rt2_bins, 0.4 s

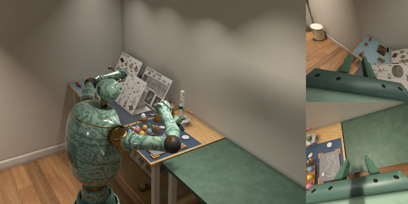R 486 -254 312, 61 -1 -79, -2 -100 -1, 46. L 456 737 302, -29 84 -46, 91 39 13, 30. Base. Camera -643 -1734 1368, 48 76 -43, 85 -53 0

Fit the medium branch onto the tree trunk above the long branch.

0 128 128 128 128 128 128 149 145 133 58 124 143 97 192 128 128 128
